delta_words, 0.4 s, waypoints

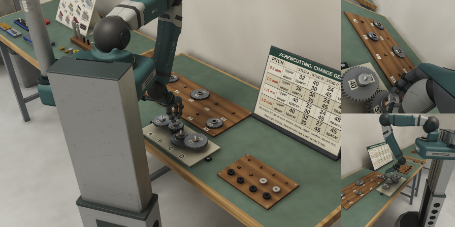R -84 1095 1579, 1 100 2, 54 -2 84, 17, tips 16 31 124, 24 63 125, 7 62 125. Base. Camera 1173, -5 56 83, 100 9 0

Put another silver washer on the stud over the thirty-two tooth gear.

R left 1 down 2 near 1 tipaway 0 close 15t503529488i497485495m499485493 B500500500
